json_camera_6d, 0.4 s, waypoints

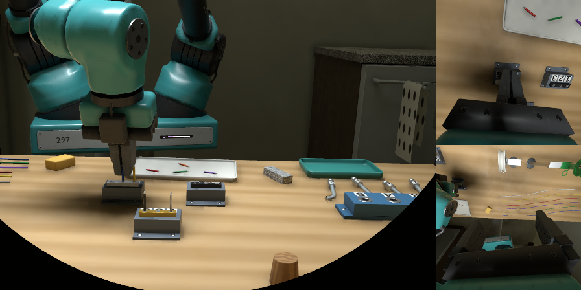R -382 -238 582, -3 97 24, -96 3 -27, 94. L -136 25 683, -1 87 49, 100 3 -4, 2. Camera 1067, 3 -97 -24
{"right": {"position": [-0.382, -0.238, 0.582], "rotation": [0.270, 0.241, -0.932, -0.962, 0.034, -0.270], "gripper": 0.094}, "left": {"position": [-0.136, 0.025, 0.683], "rotation": [0.051, -0.487, 0.872, 0.999, 0.031, -0.041], "gripper": 0.002}}

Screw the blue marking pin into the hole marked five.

{"right": {"position": [-0.382, -0.238, 0.582], "rotation": [0.270, 0.241, -0.932, -0.962, 0.034, -0.270], "gripper": 0.094}, "left": {"position": [-0.140, 0.025, 0.685], "rotation": [-0.143, -0.481, 0.865, 0.988, -0.016, 0.154], "gripper": 0.007}}
